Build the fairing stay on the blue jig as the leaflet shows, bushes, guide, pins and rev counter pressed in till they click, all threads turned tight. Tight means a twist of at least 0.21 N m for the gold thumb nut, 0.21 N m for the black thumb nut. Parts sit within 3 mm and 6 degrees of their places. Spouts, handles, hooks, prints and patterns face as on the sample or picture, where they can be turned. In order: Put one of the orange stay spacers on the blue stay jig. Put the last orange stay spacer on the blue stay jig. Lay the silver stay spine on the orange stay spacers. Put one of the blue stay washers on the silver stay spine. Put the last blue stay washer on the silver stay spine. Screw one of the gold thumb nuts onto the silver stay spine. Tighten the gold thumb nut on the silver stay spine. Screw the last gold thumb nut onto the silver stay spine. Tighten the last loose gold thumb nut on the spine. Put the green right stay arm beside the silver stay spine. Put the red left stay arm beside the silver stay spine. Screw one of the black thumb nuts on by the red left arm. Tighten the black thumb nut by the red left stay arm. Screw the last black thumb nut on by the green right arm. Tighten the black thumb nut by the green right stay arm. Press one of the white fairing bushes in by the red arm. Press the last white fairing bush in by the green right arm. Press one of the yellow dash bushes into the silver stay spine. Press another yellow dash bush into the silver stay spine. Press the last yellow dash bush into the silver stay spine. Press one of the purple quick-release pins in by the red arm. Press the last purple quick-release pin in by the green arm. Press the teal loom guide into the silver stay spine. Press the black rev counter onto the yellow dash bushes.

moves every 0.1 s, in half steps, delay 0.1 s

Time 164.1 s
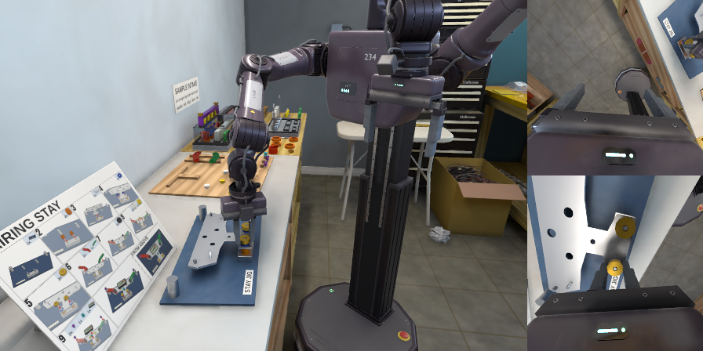C523 R487630444500600500598500518027e494529512 L563552403500600500432500574110e634473430

R503500505498604500500
R503500505498604500500
R503500505500602500500
R503500505500602500500e509514496
R503500505500602500500
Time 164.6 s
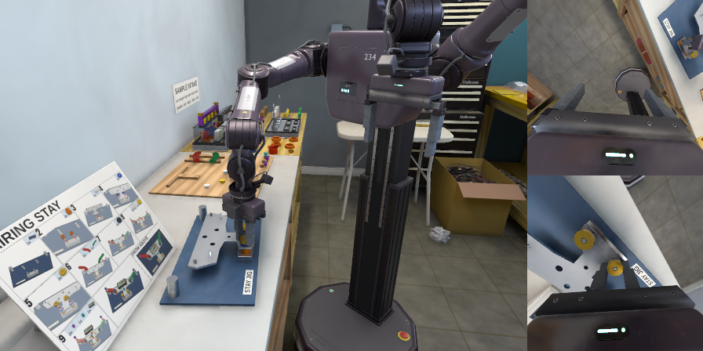C523 R486630444500600500570500429027e493536514 L563552403500600500432500574110e634473430

R503500505500602500500e507504495
R503500505500602500500e507498493
R503500505500602500500e507498495
R503500505500602500500
R503500505500602500500e509506496
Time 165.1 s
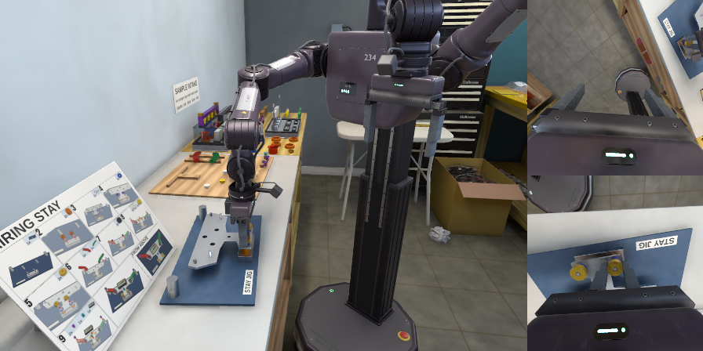C523 R486630444500600500480500402027e493536514 L563552403500600500432500574110e634473430

R503500505500602500500e509496494
R503500505500602500500
R503500505500602502500e505502495
R501500504500602502500
R501500504500600500500e507502493
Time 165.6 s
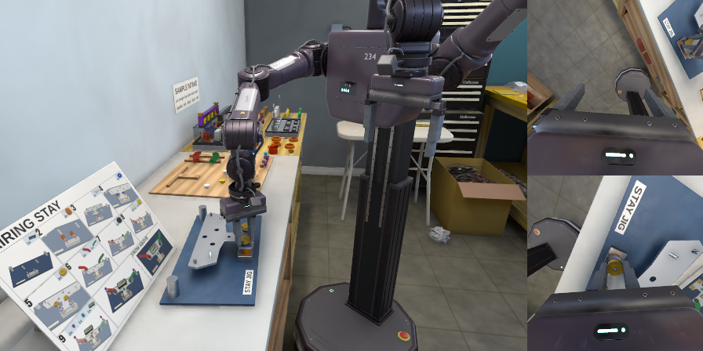C523 R486630444500600500408500461027e493536514 L563552403500600500432500574110e634473430

R501500504500590500500
R501500504500576500500e509502494
R501500504500566500500
R501500504500558500500e507500495
R503500505500550500500
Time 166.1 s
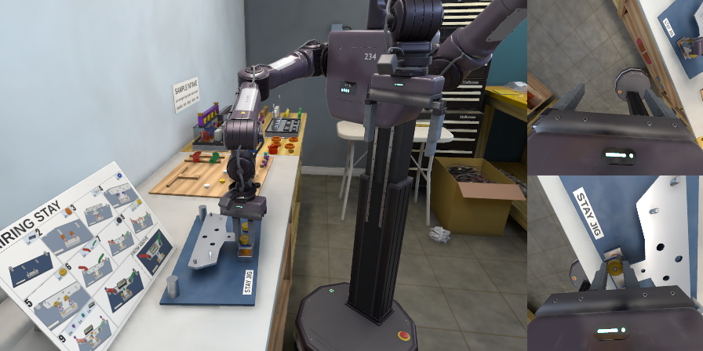C523 R487630444500600500407500537027e494537514 L563552403500600500432500574110e634473430

R501500504500540500500
R501500504500526500500e507500493
hold
hold
hold
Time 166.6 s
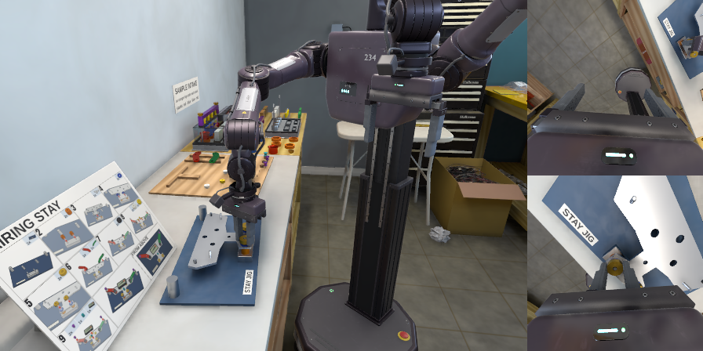C523 R487630444500600500420500559027e493536514 L563552403500600500432500574110e634473430

R501500504500506500512
hold
hold
hold
hold
hold
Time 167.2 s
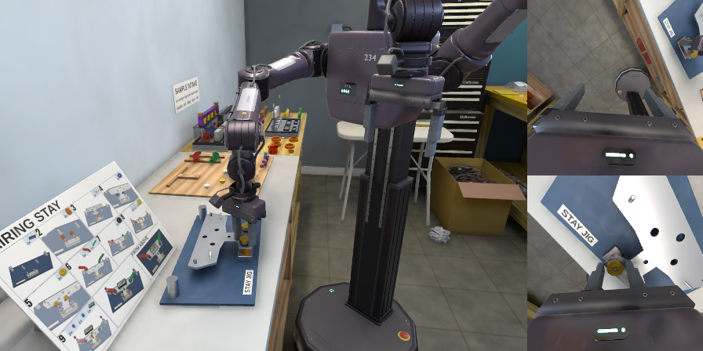C523 R487630444500600500421500561039e493536514 L563552403500600500432500574110e634473430

R501488504
R501472504498500500500e496478499
R498456514498494500503e483458505
R495444530498486500500e469444525
R491452549500476500500e463446536
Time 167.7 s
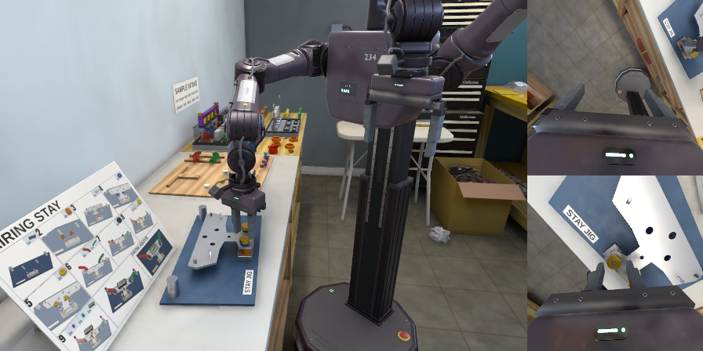C523 R486624446500600500419500559039e491531515 L563552403500600500432500574110e634473430

R486476565500468500500e463458548
R485496572500464500500e464474553
R485502572500464500500
R485500572500464500500
R487502573500462498500
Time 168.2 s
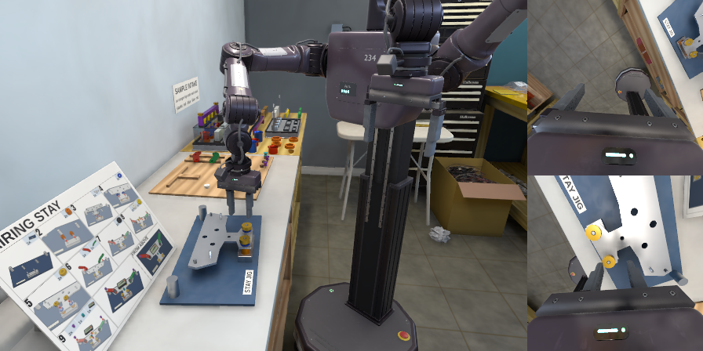C523 R483619463500600499405500531042e480521530 L563552403500600500432500574110e634473430

R485500571502462500500
R485500571502464500500
R485502572500464500500
R485502572500464500500
R485500572500464500500
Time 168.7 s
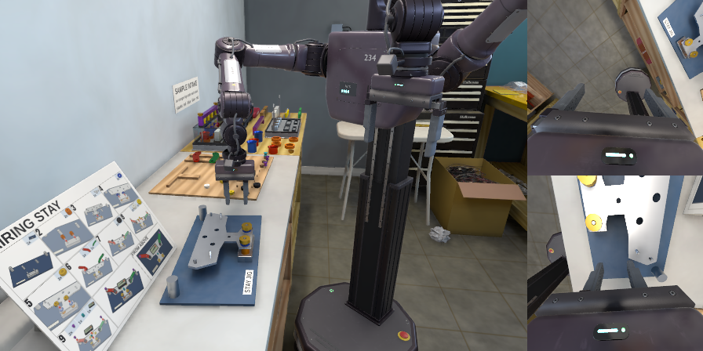C523 R478620482500600499400500496042e473517547 L563552403500600500432500574110e634473430

R485500571500462500500
R485502571500462500500
R487500571500464500500
R487500571500464500500
R485502571500464500500
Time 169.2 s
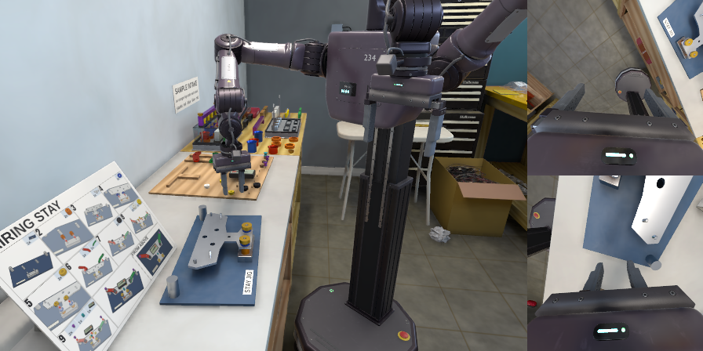C523 R474620501500600499408500461042e470515565 L563552404500600500432500574110e634473430

R486502569500464500500e504510560
R487500571502462500500e506516566
R487500571502462500500e510514567
R485502571500464500500e515514564
R486500569500462500500e519516566
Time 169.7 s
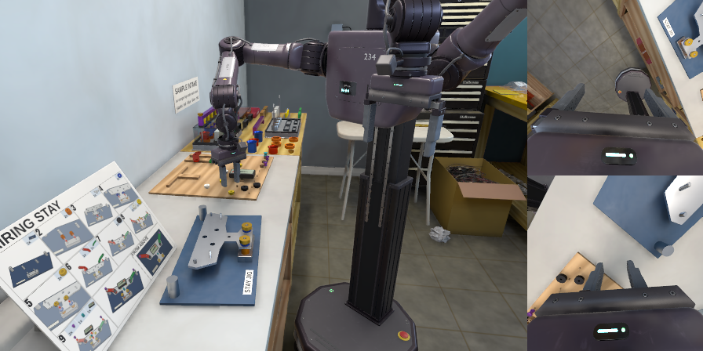C523 R470621520500600500427500432042e472517585 L563552404500600500432500574110e634473430

R485500571500462502500e523516565
R487500571500462502500
R487502571500464500500
R488502569500464500500
R486500569500462500500
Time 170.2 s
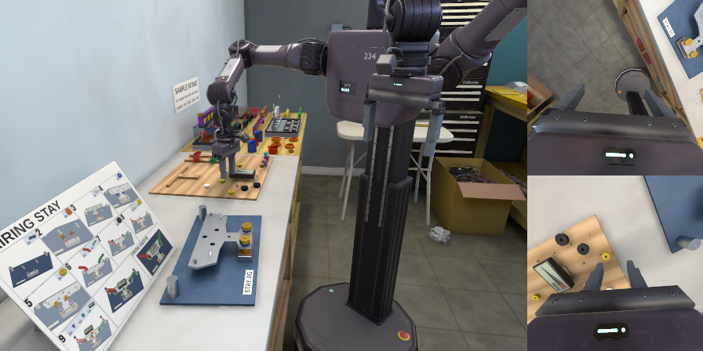C523 R466622540500600499455499411042e480521604 L563552404500600500432500574110e634473429

R486500569502462500500
R487500571502462500500
R487500571500462502500
R486500569500464502500
R488500569500464500500
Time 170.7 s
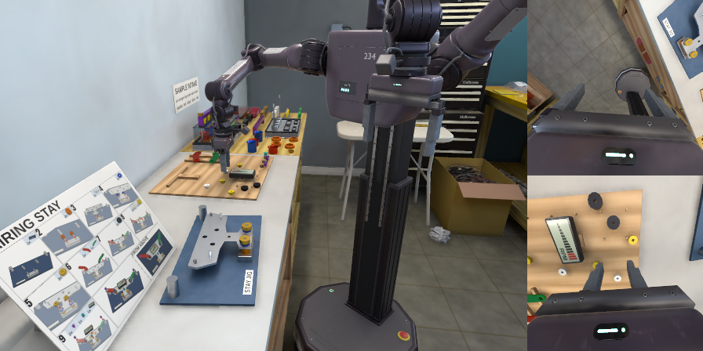C523 R461622559500600499489499401042e491525619 L563552404500600500432500574110e634473429

R488500569500462500500
R488502569500462500500
R486502569502462500500
R488500569502462500500
R488498569500462502500
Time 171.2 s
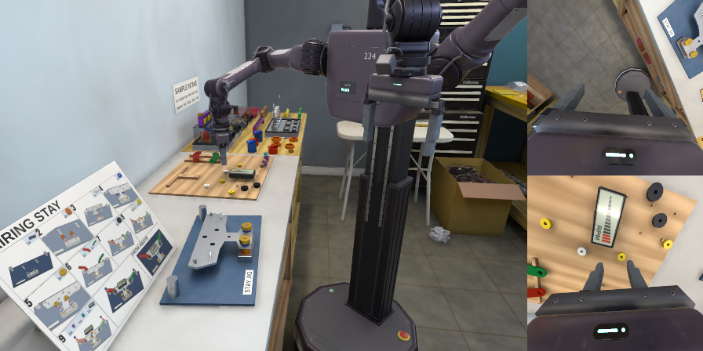C523 R457623578500600500525500403042e502527628 L563552404500600500432500574110e633473429

R488500569500462502500
R488500569500464500500
R488500569500464500500
R486500569500462500500
R486500569500462500500
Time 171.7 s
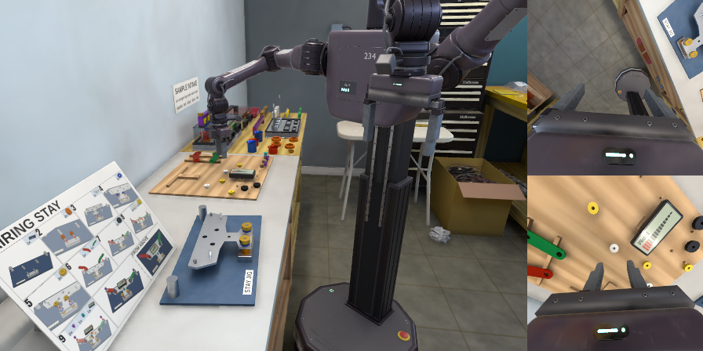C523 R453623597501600499557499417042e511527633 L563552404500600500432500574110e633473429

R488500569500462502500
R488500569502462502500
R490500569502464500500
R488502567500464500500
R486506567500462502500e496498499
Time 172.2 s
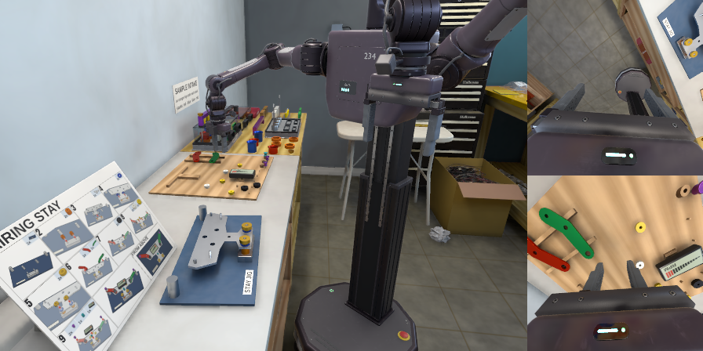C523 R449624616500600499582499442042e514525635 L563552404500600500432500574110e633473429

R488510567500462502500e492498499
R488514569500464500500e483500493
R489514563502466500500
R490512553502470502500
R495508540500478500500
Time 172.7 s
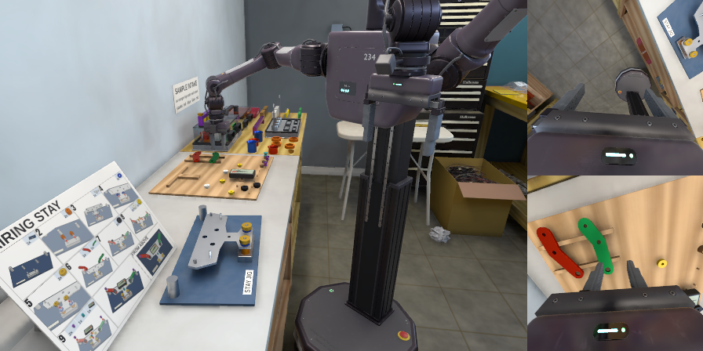C523 R445628634500600500596500473042e511524634 L563552404500600500432500574110e633473430

R498504524500486500500
R500502512
hold
R504498501500500500500
hold
hold
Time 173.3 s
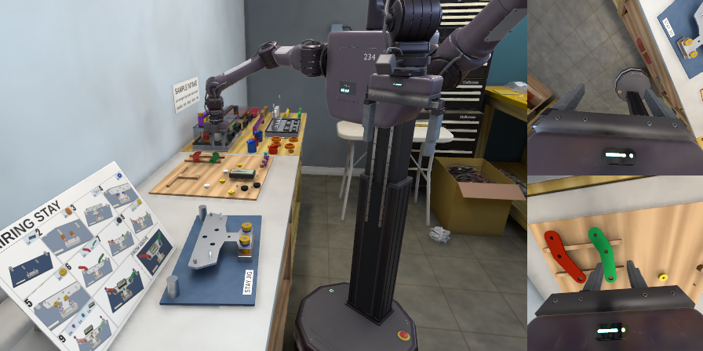C523 R444629639500600499598500482042e509524633 L563552404500600500432500574110e633473430

hold
hold
R503498496
R505498495
hold
hold
R502498500
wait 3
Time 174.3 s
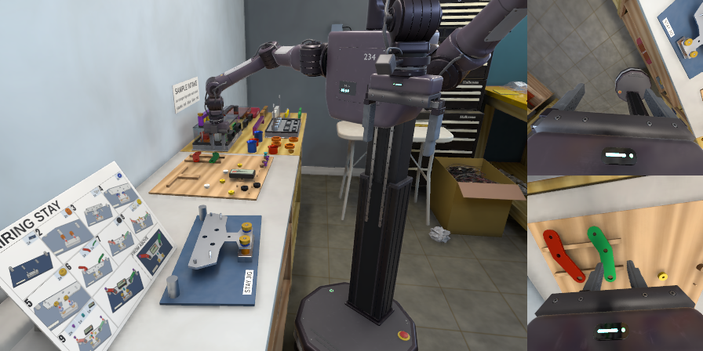C523 R444629639500600499598500482042e509524633 L563552404500600500432500574110e633473430

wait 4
R496508497500498500500
R489520496
R481530495502496502500
R478538496502496502500
R486536498
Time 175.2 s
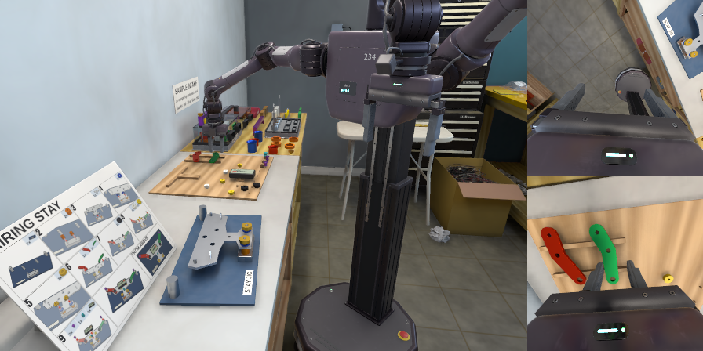C523 R441633638500600500599500483042e504524630 L563552404500600500432500574110e633473430

R498528500500498500500e471496481
R504518501
R506512499
R502504498
hold
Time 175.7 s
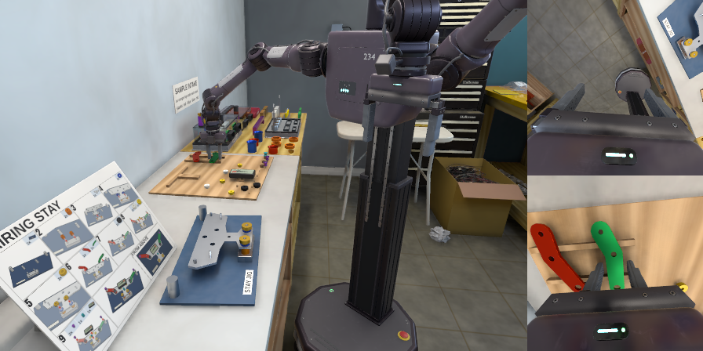C523 R439641638500600500599500485042e498525626 L563552404500600500432500574110e633473429

hold
R502498498500500500460
R502498498500500500460
R502498500500500500460
hold
hold
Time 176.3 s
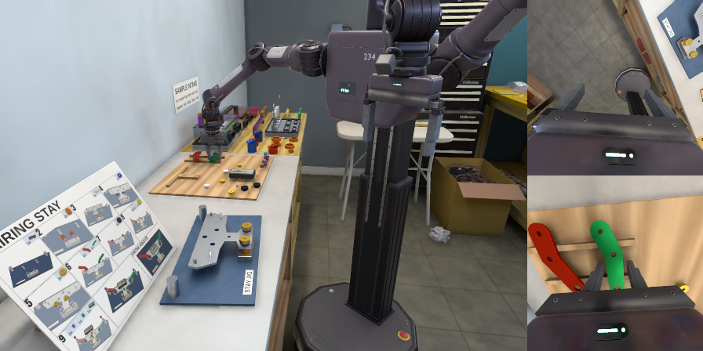C523 R439641637500600500599500485042e498525625 L563552404500600500432500574110e633473429

R504498501500500502470
hold
hold
hold
R502498498
hold
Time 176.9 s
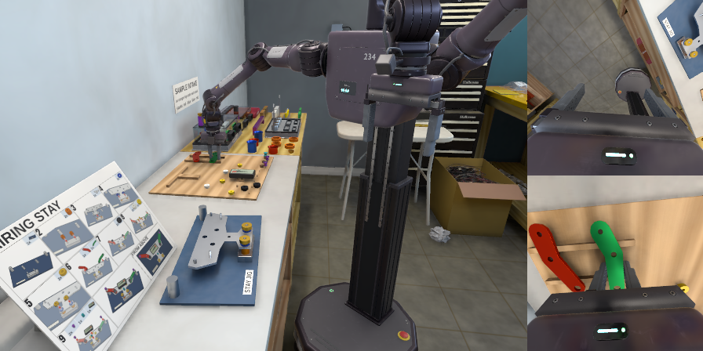C523 R439641638500600500599500485029e498525626 L563552404500600500432500574110e633473429

R502498498500500500500
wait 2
R502482500
R503464496500502500500
R507446483500510500500
R508438465500516500500
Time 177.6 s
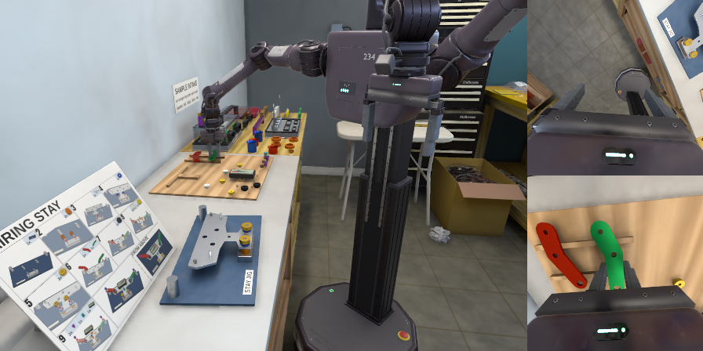C523 R439637637500600500599500483029e500524627 L563552404500600500432500574110e633473429

R510456445500526500500
R511480429500534500500
R508492420500536500500
R510492421500536500500e496510497
R510492421500536500500e494512497
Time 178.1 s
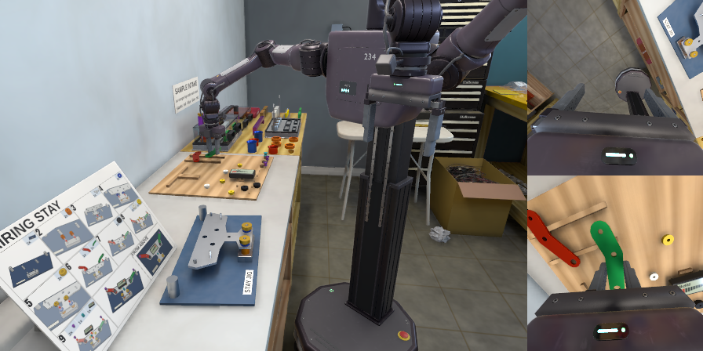C523 R441629619500600500590500457029e505522630 L563552404500600500432500574110e633473429

R512492423500536500500
R514492423498536500500
R512490423498536500500
R510492423500536500500
R510492423500536500500
